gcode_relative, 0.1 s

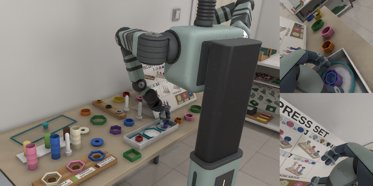R 461 -291 263, 0 1 -100, 97 -26 0, 37, tips 13 15 105, 20 64 105, 5 64 105, -9 34 56. L 267 -44 28, -19 -9 -98, -44 90 0, 47, tips 13 -8 105, 20 -68 105, 5 -68 105, -8 -35 50. Base. Camera -671 754 681, 77 -52 -38, -54 -84 5

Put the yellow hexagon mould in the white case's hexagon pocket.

T1 G91 G1 X1.7 Y-20.7 Z-13.1 A0.0 B-0.2 C0.7 S36.9
T2 G91 G1 X0.4 Y0.5 Z9.1 A0.0 B0.0 C0.0 S56.2
T2 M100 (ring) 0.0 0.4 1.5
